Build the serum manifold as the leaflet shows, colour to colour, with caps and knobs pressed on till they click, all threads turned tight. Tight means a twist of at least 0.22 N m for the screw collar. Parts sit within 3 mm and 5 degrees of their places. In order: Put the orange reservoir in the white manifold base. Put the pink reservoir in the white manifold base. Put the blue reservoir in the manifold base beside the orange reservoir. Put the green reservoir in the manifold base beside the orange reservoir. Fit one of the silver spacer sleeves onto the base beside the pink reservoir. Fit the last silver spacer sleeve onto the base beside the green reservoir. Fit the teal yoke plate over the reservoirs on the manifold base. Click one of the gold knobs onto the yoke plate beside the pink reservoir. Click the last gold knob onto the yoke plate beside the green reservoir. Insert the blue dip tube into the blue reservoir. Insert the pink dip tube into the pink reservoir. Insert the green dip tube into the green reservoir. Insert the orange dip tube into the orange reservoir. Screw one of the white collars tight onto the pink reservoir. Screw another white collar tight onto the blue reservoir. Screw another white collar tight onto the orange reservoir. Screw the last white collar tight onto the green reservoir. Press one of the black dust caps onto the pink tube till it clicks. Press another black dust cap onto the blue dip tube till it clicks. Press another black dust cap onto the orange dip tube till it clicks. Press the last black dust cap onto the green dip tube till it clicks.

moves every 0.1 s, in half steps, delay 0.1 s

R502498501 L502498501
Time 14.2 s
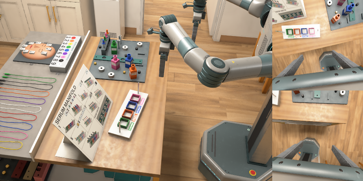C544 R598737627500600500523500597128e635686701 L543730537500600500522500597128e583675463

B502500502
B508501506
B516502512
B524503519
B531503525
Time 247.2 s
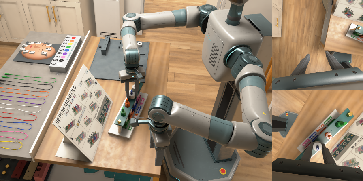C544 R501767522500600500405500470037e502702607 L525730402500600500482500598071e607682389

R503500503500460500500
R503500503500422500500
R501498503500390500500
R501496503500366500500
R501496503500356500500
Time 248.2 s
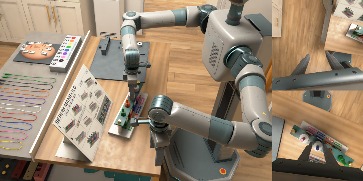C544 R501767522500600501517501401047e502700607 L525730402500600500482500598071e607682389

R503498503498350499500
R504498501498350499500
R501498503498350499500
R501498503500352500500
R501498503500352500500
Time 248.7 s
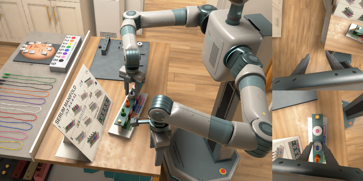C544 R501767522500600500593500463047e502699607 L525730402500600500482500598071e607682389

R501498503500352500500
R502498501500352500500
R501498503500350500500
R501498503500350500500
R501498503500350500500
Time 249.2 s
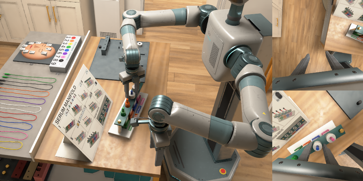C544 R501767522500600500580500559047e502698607 L525730402500600500482500598071e607682389

R501498503500352500500
R501498503500352500500
R501498503500352500500
R501498503500352500500
R501498503500350500500
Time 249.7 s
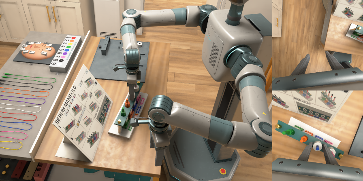C544 R501767522500600500492500600047e501697607 L525730402500600500482500598071e607682389

R501498503500350500500
R501498503500350500500e500492494
R503498503500352500500
R503498503500360500500
R504498501500396500500
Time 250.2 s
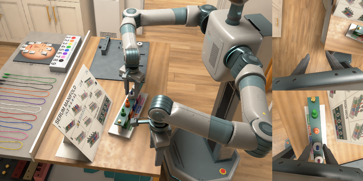C544 R501767522500600500411500545047e501696607 L525730402500600500482500598071e607682389

hold
hold
hold
hold
hold
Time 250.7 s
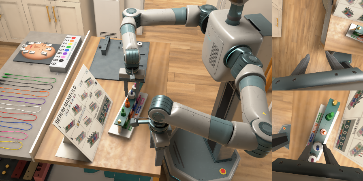C544 R501767522500600500401500511047e501695607 L525730402500600500482500598071e607682389

R501500503500518500460
R501500503500540500460
R503500503500576500464
R501500503500608500500
R501502503500632500500
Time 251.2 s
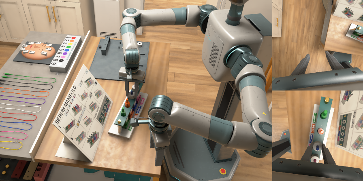C544 R501767522500600500406500535036e501696607 L525730402500600500482500598071e607682389

R501502503500644500500
R503502503500648500500
R503502503500648500500
R503502503500648500500
R503502503500650500500e501506498
